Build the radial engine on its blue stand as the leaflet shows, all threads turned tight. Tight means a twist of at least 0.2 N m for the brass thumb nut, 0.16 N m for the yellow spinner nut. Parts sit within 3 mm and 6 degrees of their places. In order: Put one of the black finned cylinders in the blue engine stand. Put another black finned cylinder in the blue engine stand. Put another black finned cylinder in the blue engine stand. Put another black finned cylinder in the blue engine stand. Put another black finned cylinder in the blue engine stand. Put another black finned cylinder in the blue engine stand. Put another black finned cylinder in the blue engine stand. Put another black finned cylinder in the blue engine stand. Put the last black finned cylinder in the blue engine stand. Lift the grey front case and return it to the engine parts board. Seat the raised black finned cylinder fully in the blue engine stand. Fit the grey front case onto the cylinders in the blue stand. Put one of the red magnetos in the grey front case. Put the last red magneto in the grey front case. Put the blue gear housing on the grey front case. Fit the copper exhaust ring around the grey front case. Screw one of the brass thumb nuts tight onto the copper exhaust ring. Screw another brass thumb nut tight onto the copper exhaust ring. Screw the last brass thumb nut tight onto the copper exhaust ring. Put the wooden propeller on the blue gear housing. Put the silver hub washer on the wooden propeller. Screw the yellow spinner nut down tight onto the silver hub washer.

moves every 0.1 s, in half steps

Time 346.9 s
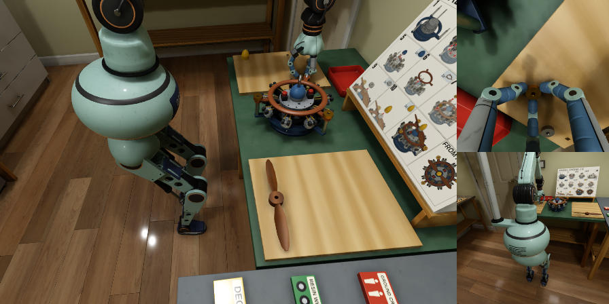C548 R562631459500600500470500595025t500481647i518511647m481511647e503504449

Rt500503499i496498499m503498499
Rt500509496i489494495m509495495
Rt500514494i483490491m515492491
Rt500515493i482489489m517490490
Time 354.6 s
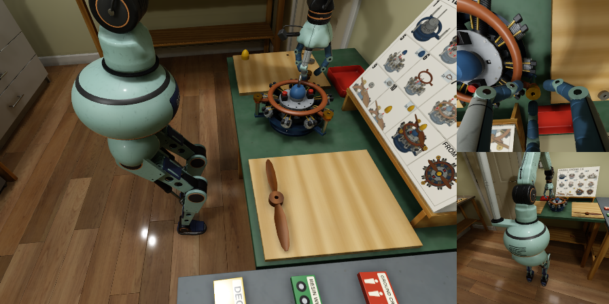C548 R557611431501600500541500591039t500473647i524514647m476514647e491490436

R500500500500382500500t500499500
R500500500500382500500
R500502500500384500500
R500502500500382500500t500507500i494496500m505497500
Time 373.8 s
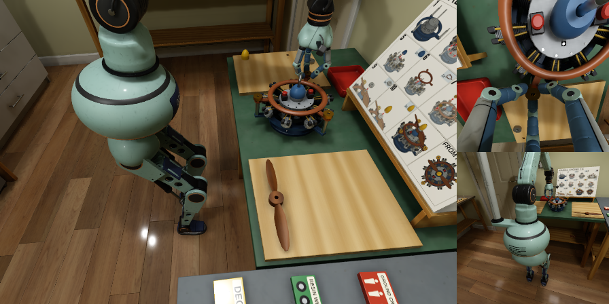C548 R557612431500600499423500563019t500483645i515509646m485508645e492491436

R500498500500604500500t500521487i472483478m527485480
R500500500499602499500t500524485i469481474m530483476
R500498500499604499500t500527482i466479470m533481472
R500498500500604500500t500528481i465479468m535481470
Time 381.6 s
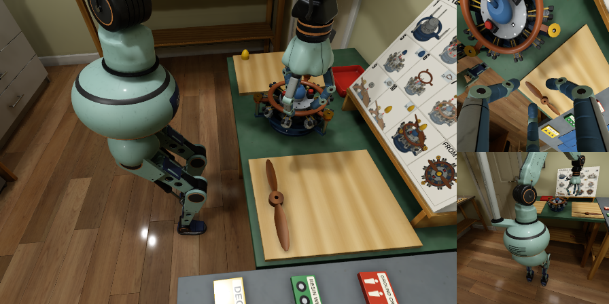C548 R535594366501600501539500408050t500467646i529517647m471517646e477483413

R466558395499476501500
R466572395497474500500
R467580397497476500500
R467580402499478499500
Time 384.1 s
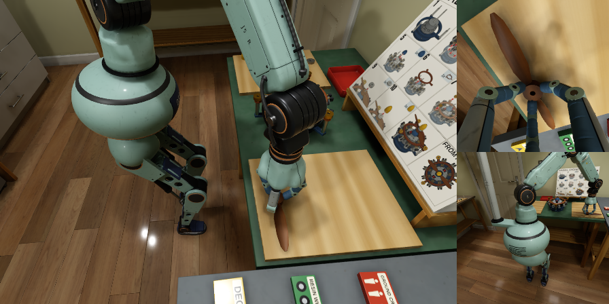C548 R522630332500600500562500422028t500478645i519511646m480510645e485507384

R500488500
R502474504
R505450518
R510430539
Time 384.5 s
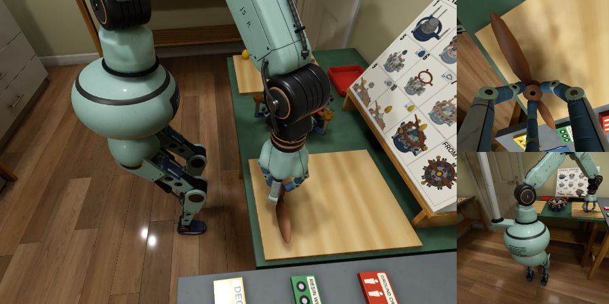C548 R523622335500600500562500422028t500478645i519511646m480510645e483503387

R519418569500500500500
R527414589t500513494i481489490m519492490
R530414601
R531412605501498501500t500516493i479488488m522490489
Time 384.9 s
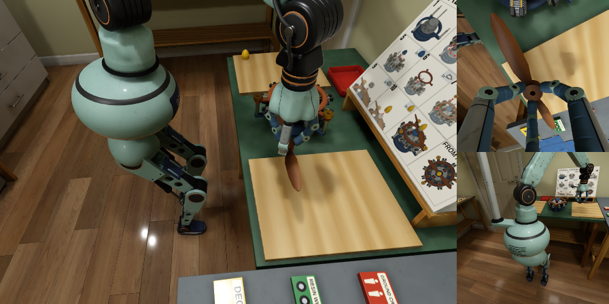C548 R529603354500600499562499422028t500478645i519511646m480510645e479490402

R530418606t500518492i477487486m524489487
R530428606t500518491i475486485m526488485
R533450606500498500500
R531474605
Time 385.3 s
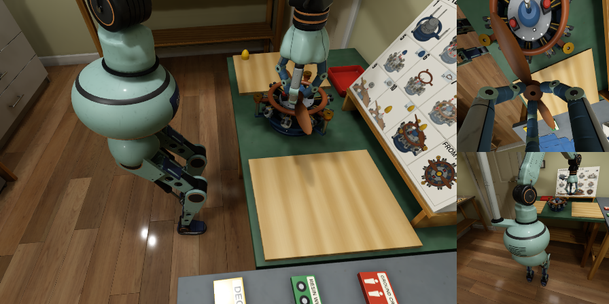C548 R535590374500600498563499423027t500479645i519511646m481510645e474480417

R531490605
R531498605503498500500
R530500598
R525502585
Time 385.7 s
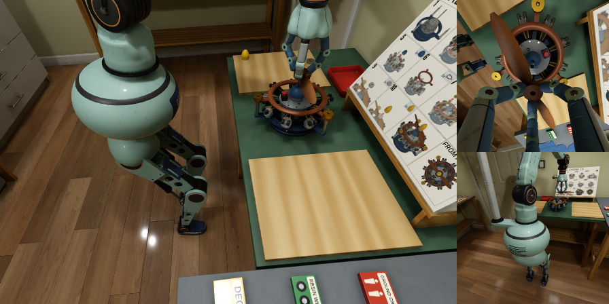C548 R542589397500600499564499423027t500479645i519511646m481510645e474478426

R518512560
R511520535t500515493i478487487m523491487
R505516515t500513494i481489489m521492489
Rt500511495i483490491m519493491
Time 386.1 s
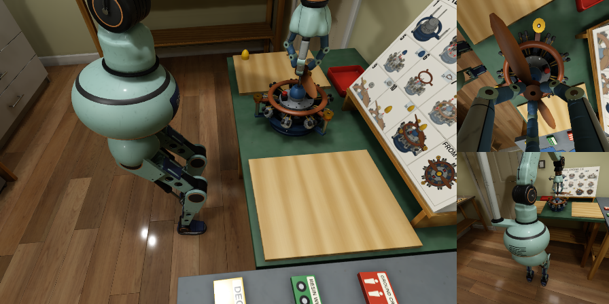C548 R545592406500600499564499423027t500478645i519511646m481510645e476479428

Ri482490491
hold
hold
R500506497
R500510497
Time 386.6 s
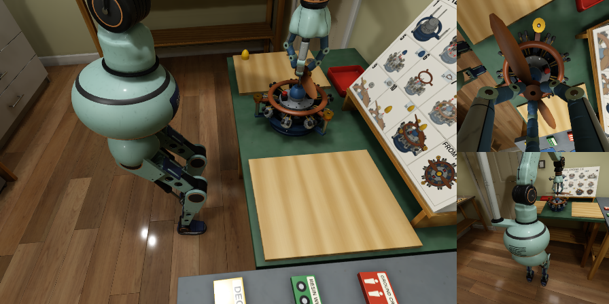C548 R545593406501600500564499423028t500478645i519511646m481510645e476479428

R501512499499502501500
R500512500
R500508500
hold
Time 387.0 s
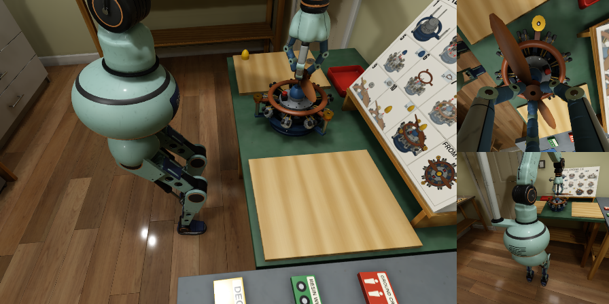C548 R545595406500600499563499423028t500478645i519511646m481510645e478480428

hold
R500524500
R500544500
R500538500
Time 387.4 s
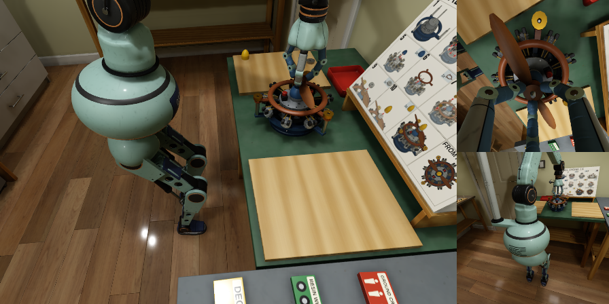C548 R545599406500600499563499423028t500478645i519511646m481510645e480482427

R500522500t500513495i480490490m520493490
hold
R500502500
R500502500t500513494i479489488m521492489
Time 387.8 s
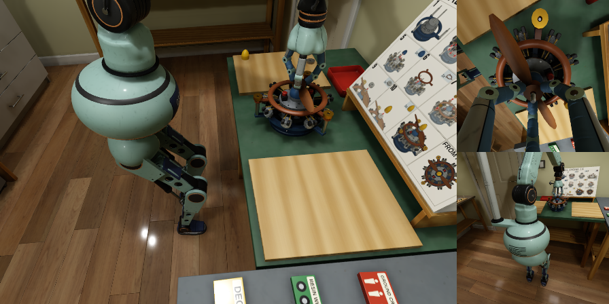C548 R545602406500600499563499423028t500479646i519511646m481511645e481483427

hold
Rt500511495i482491491m517493492
Rt500504499i494497498m506498498
Rt500499500i501501500m499501500
Rt500497500i503501500m497502500
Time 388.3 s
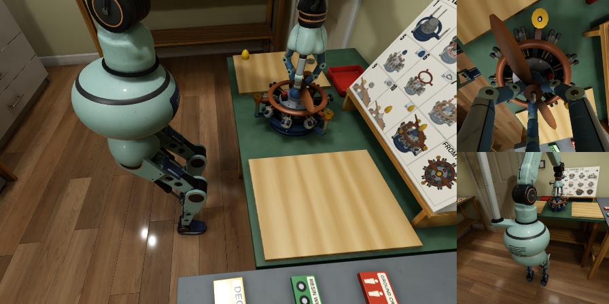C548 R545602406500600499563499423030t500478646i520512646m480511646e481483427

Rt500495500i504502500m496502500
R500500500
hold
Rt500498500i502501500m498501500
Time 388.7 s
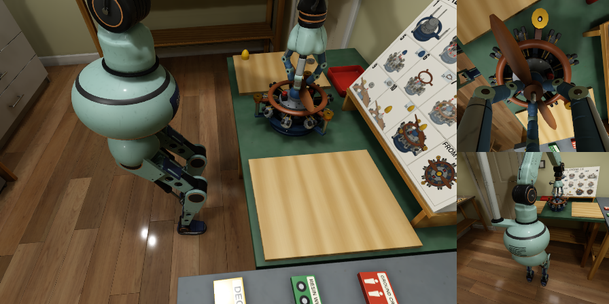C548 R545602406500600499563499423040t500472646i525514646m476514646e481483427

Ri501501500m498501501
Rt500498501i501501500
R500498500m499501501
R500492500
R500484500
R500472500
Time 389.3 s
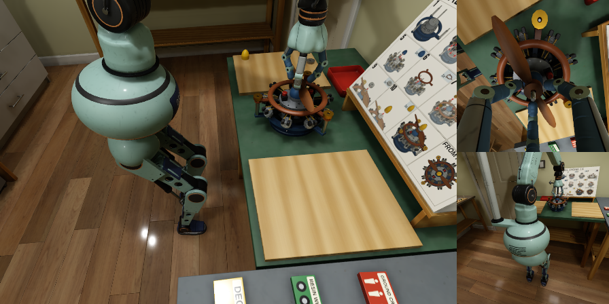C548 R545601406500600499563499423042t500471647i525515646m475515647e480482427

R500466500
R500478500
R500492500
hold
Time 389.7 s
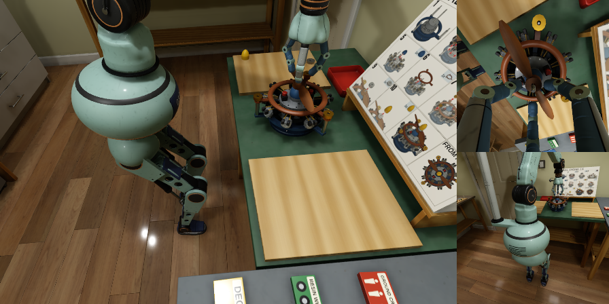C548 R545596406500600499563499423042t500471647i525515646m475515647e478481428

hold
Rt500497501i502502501m497501501
Rt500485504i513508504m487508504
Rt500467504i529517504m471517504
Rt500458500i539522500m461523500
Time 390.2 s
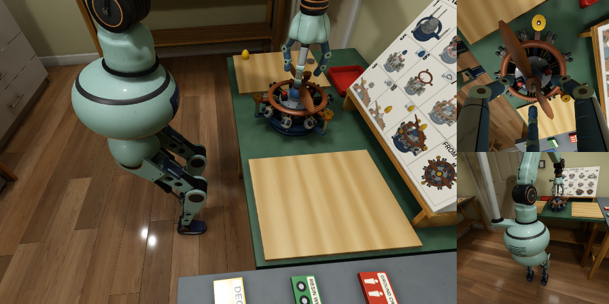C548 R545596406500600499563499423086t500448651i543525651m456525651e478481428

Rt500464496i534519496m466519496
Rt500478495
Rt500488497
Rt500495499
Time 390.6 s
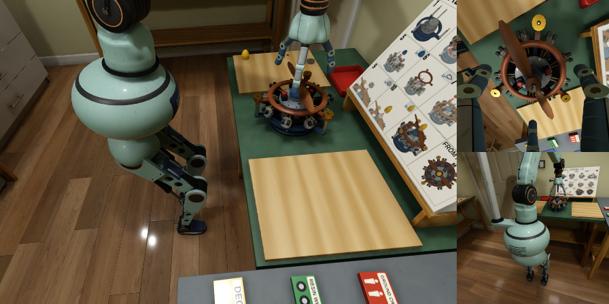C548 R545596406500600499563499423142t500418647i570540647m430540647e478481428

hold
Rt500501500
R502488504t500514500i490494500m510495500
R505468513t500513500
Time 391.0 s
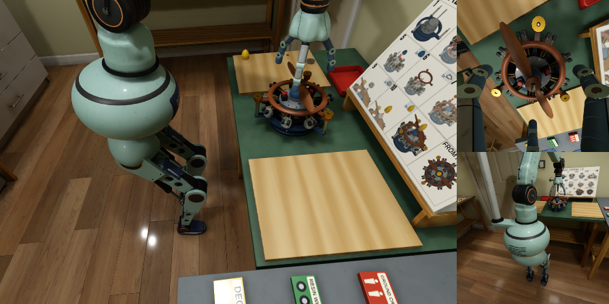C548 R545594406500600499563499423135t500425647i565538647m434538647e478480428

R511464532500498500500t500511500i490495500m510495500
R521480557500496500500t500507499i491495499m509495499
R530492579500494500500t500506500i490495500m509495500
R537498593t500505500i490494500m509494500
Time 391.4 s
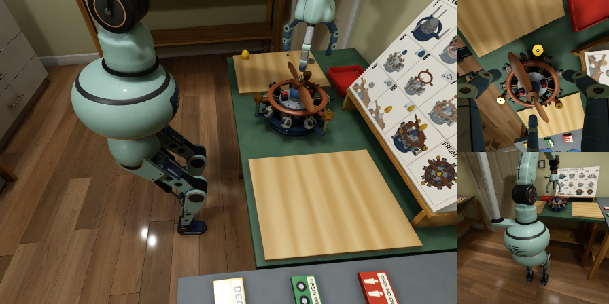C548 R551589420500600499566499425110t500435647i553531647m446531647e477480432

R535500598500496500500t500506500i490494500m510494500
R536500600501494501500t500507500i490494500m510494500
R537502599503494500500t500508500i490494500m510495500
R538502597501494499500t500508500i490494497m510494498
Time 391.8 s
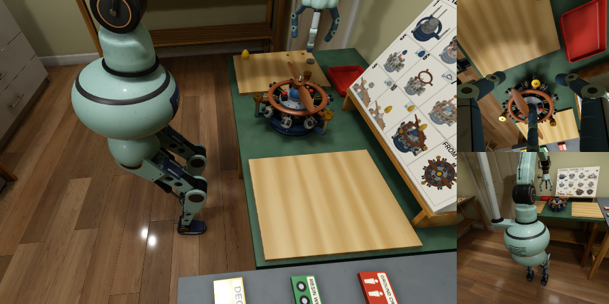C548 R559590442500600499569499427087t500443647i542524647m457525647e482483439

R537508599501494499500t500508500i490494493m510494494
R537522599501496499500t500508500i490494489m510494490
R537540599503496500500t500508500i489494489m511494488
R537558599503494500500t500512494i496498494m504498494
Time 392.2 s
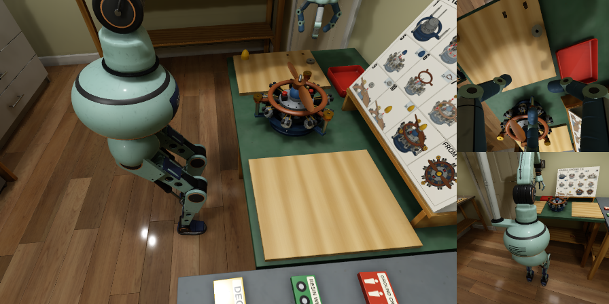C548 R567596464500600499571500430059t500453647i528516635m471517636e490490448

R538570597501494499500t500512491i496498496m504498495
R537576596501494499500t500511488m502498498
R530574582t500510493
R524572563501496499500t500508500i492495496m508495496
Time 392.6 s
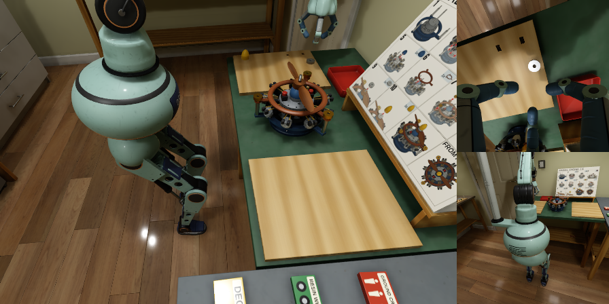C548 R574612483499600499574500432046t500468635i526515633m473515633e501505458

R516560536t500499502i500499500m501500500
R508542515t500500497
R503520503t500500496i502501501m499501501
R500508500t500504497i494497497m506496497
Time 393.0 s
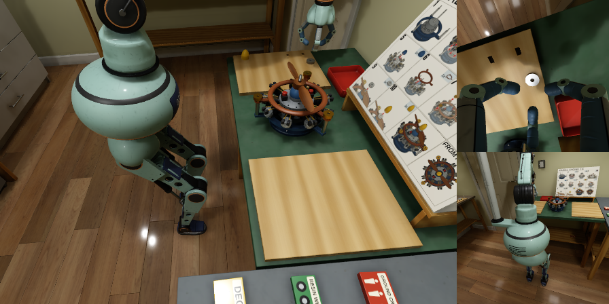C548 R576620487500600500574500433043t500469634i525514632m475514632e505512462

Rt500499500i501501500m499501500
Rt500500499
hold
R499502499m498501501
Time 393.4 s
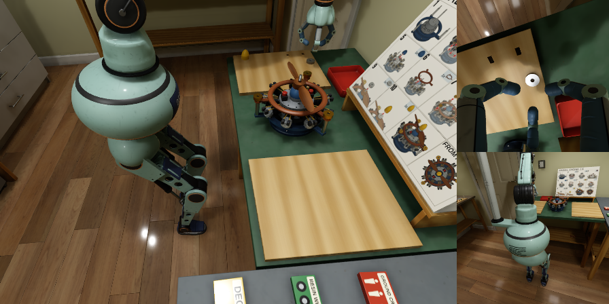C548 R576620487500600500574500433043t500470633i525514632m475515632e505512462

R499508499
R500518500
R500528500
R500536500
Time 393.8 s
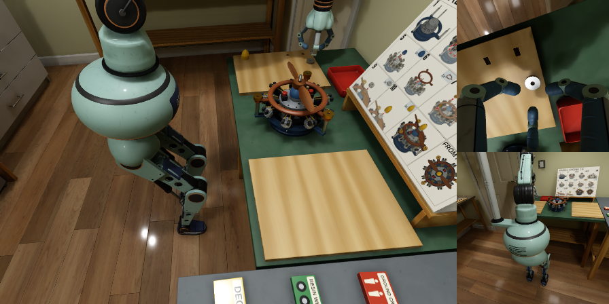C548 R576625487500600500574500433044t500470632i526515632m474515633e506514462

R500540500
R500542500
R500538500
R500532500t500511500i490495500m510494500
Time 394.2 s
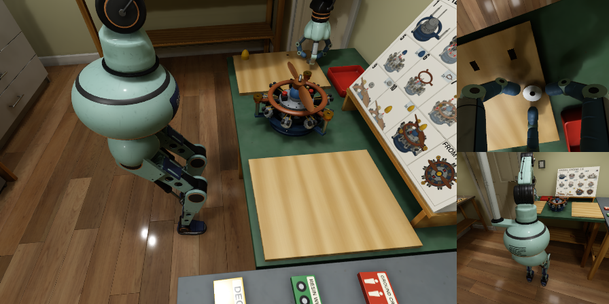C548 R575633487500600500574500433043t500470632i526515632m474515633e509519463

R500520500t500503499i497499499m503498498
R500512500t500504500i497498500m503498500
Rt500502500i496498500m504497500
Ri497498501m503498501
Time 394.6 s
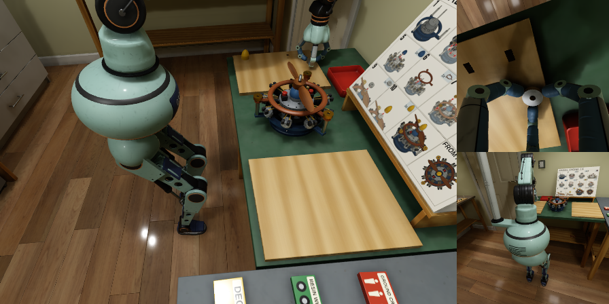C548 R575635487500600500574500433031t500477632i520512632m480511632e509520463

Rm504498500
Rt500499500m501500500
Rt500503498i495497497m506497497
Rt500506496i491495494m509495494
R499496501t500508496i490494493m511494493
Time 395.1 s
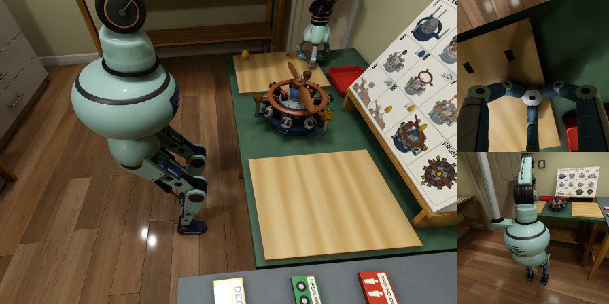C548 R576635487500600500574500433027t500478632i518511632m482510632e509520463

R500484500m510495494
R497464492t500506497i491495495
R490442475
R482424451m509495495
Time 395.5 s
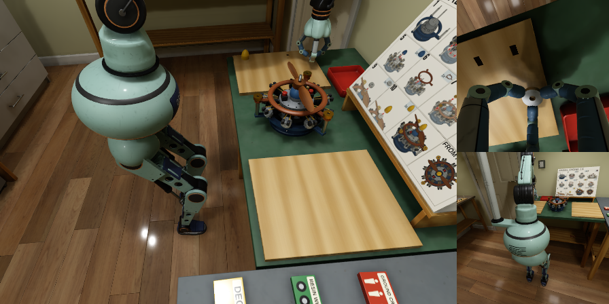C548 R575628485500600500575500433026t500478632i518511631m482510631e507514461

R473414426
R465412408499502501500
R463414401
R463418398
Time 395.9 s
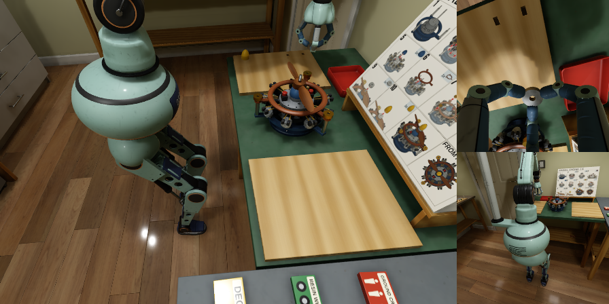C548 R569611469501600500574499433026t500478632i518511631m482510631e497497451

R463422398500502500500
R462436400
R462458400
R463478398
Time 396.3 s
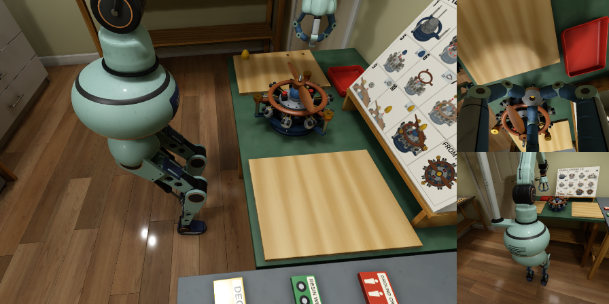C548 R559595444502600500574499432026t500478632i518511631m482510631e485485441

R463492398499502501500
R464498400
R464500400
R465502402
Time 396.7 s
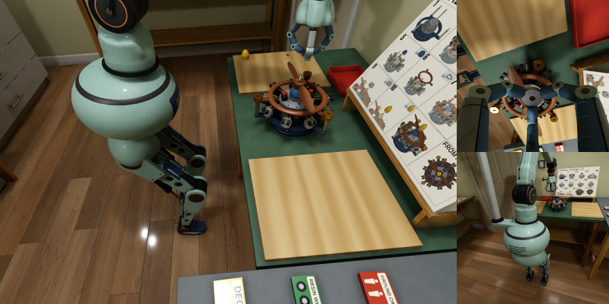C548 R551594422501600500573499432026t500478632i518511631m482510631e480481433

R466500409499502501500
R474506430
R484518458i492494496
R492520479
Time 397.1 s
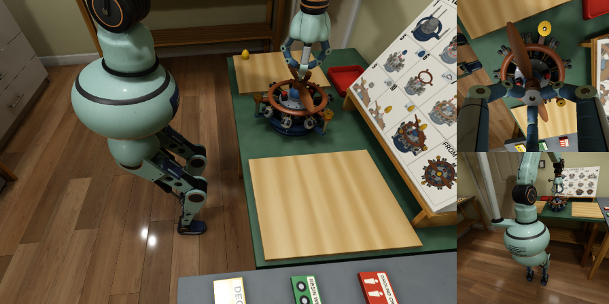C548 R546595407501600500572499431026t500478632i518511631m482510631e478481428

hold
hold
hold
R501504499
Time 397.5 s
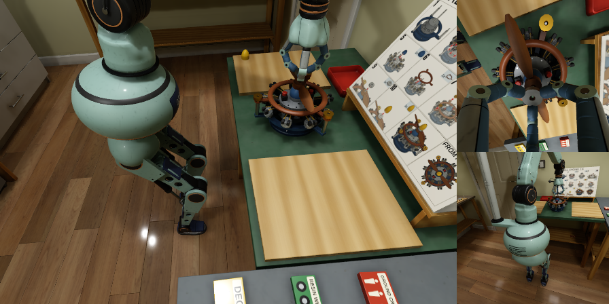C548 R545597405501600500572499431026t500478632i518510632m482510631e479481427

R503510500
R501514501
R500512500
R500508500
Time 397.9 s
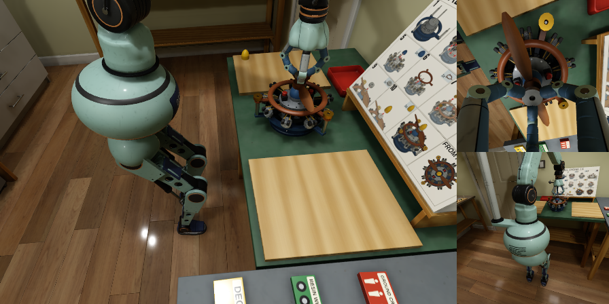C548 R545600405501600499572499431026t500478632i518510632m482510631e480482427

hold
hold
hold
R500510500
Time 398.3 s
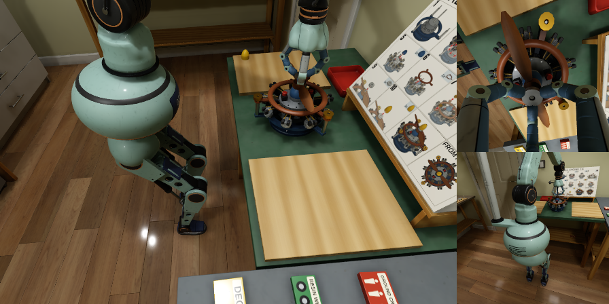C548 R545600405501600499572499431026t500478632i518510632m482510631e480482427

R500518500
R500518500
R500512500
R500506500
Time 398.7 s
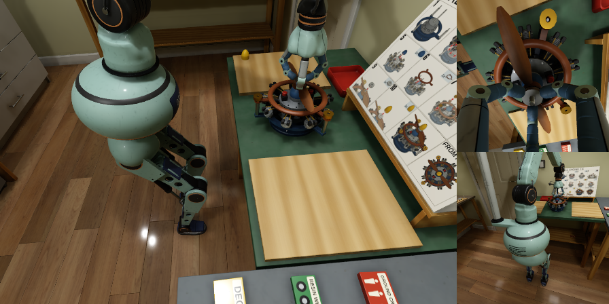C548 R545604405501600499572499431026t500478632i518510632m482510631e482483426

hold
hold
Rt500503499i495497498m505498498
R500500500t500500501i499500500m501500500
Rt500498500i502501500m498501500
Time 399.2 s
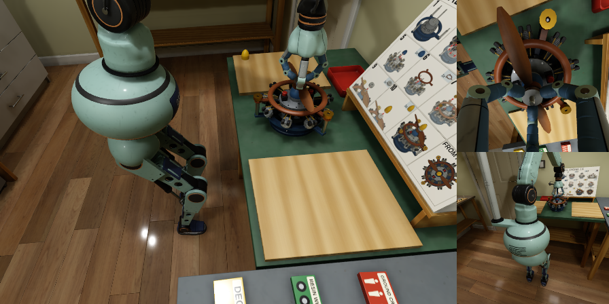C548 R545603405501600499572499431027t500478632i518510632m482510632e482483426

R500498500t500496500i504502500m497502500
R500492500t500495500i504502500m496502500
R500484500t500496500m497502500
R500472500t500498500i502502500m497502500
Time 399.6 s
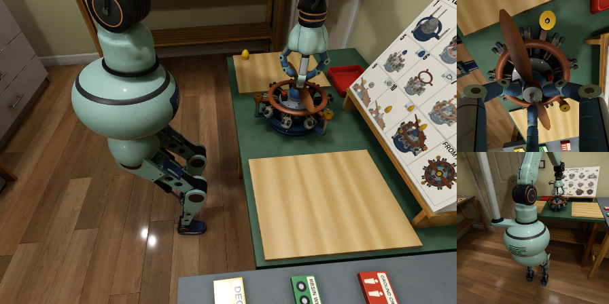C548 R545602406501600499572499431036t500473632i522512632m478512632e481483427

R500464500i502501500
R500476500
R500492500
hold
hold
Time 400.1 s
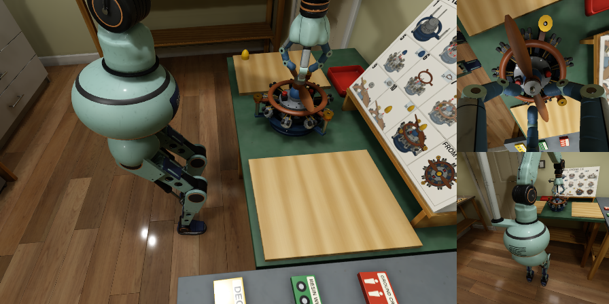C548 R545597405501600499572499431039t500472632i524513632m476513632e479481427

Rt500498503i502502503m498502503
Rt500487510i512507510m488507510
Rt500467516i529517516m471517516
Rt500456512i538522512m462522512
Rt500464505i534520505m465520505
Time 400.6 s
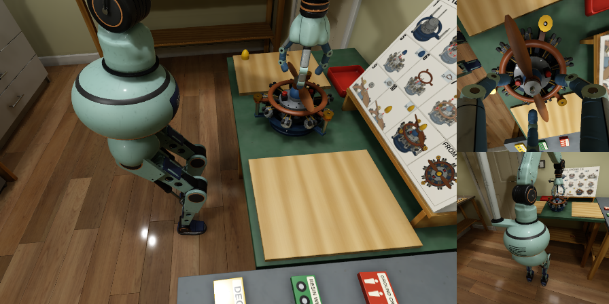C548 R545597405501600499572499431098t500442648i549528648m451528648e479481427

Rt500477499i522513499m478513499
Rt500489498i510506498m490506498
hold
hold
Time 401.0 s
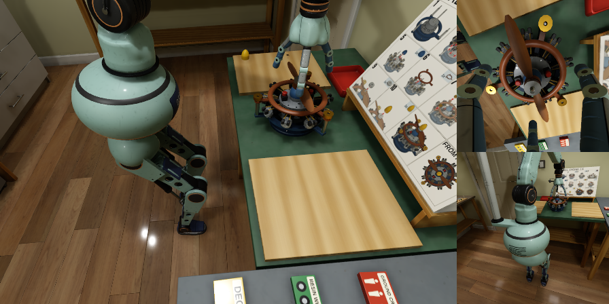C548 R545597405501600499572499431142t500419647i571541647m429541647e479481427

R496488510500498500500t500512500i490494500m510494500
R491478527500494500500t500513500
R480484557500486500500i491495499m509495499
R470496583500478500500t500506499i492495499m508495499
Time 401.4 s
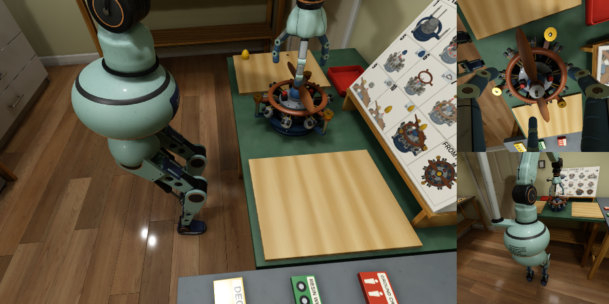C548 R543594412501600499576499435124t500431647i561535647m439535647e475478430

R465500601499474501500t500505499i491495499m509495499
R461500608500474500500t500505500i490494500m510494500
R459500609501474501500t500506500i490494500m511494500
R461500608501472501500t500507500i489494500m511494500
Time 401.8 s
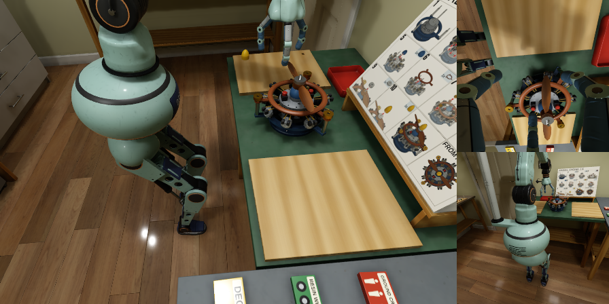C548 R535594435501600498587498451103t500437647i550529647m450529646e468474438

R464500608501472501500t500508500i490494500m511494500
R461500611501472501500t500508500i490494500m511494500
R462502609501472501500t500508500i490494500m510494500
R462504609503472500500t500508500i490494500m510494500
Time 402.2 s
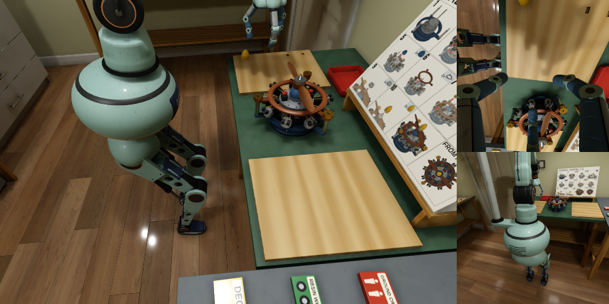C548 R527594459501600498596499471077t500447647i538522647m463522646e463473444

R462520612504472501500t500509500i490494500m510494500
R462538609503474503500t500512500i496498500m504497500
R464560608501474501500t500512500i495498500m504498500
R464576608501474501500t500512500i496498500m503499500
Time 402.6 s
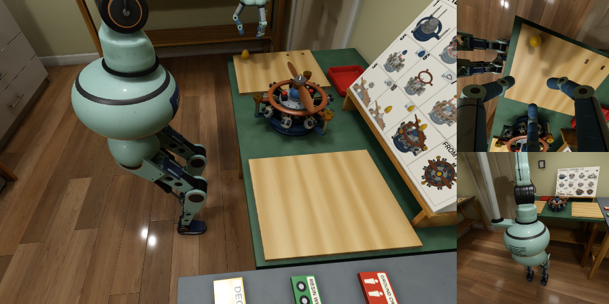C548 R518602484501600499600499491057t500460647i530517647m471517646e467475453

R469582591503476500500t500501500m503498500
R476578570503482500500t500504499i491494498m509495498
R488558540503490500500t500502500i498499500m501499500
R496536516t500508499i494496498m506496498
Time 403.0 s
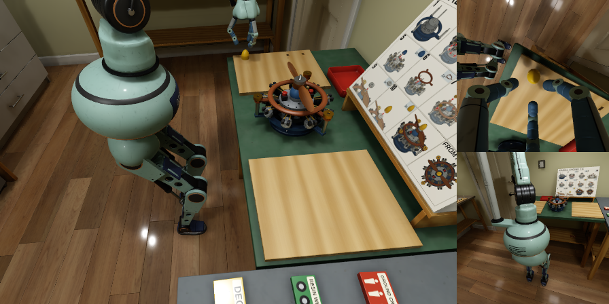C548 R513617499501600499600500505043t500466646i523513646m477513646e475483466

R499518501t500503501i504502501m496502501
hold
hold
R501500501
